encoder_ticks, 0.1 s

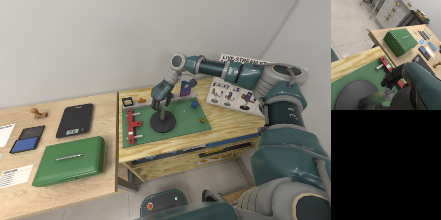R joints 85 45 -94 90 122 -71 -76, 499 -92 153, 0 -1 -100, -40 92 -1, 34, tips 16 22 124, 23 72 126, 6 72 125, -10 41 65, -21 39 59. Torso joints 801. Base. Head -13 53. Camera 126 -21 633, 58 -13 -80, -22 -97 0
3010,2557,980,3072,3431,1245,1179,34,16,22,124,23,72,126,6,72,125,-10,41,65,-21,39,59,801,0,0,2048,1901,2652

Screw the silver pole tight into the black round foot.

3006,2538,987,3048,3440,1202,1124,35,16,23,124,23,72,125,6,72,125,-10,41,65,-21,39,59,801,0,0,2048,1901,2652
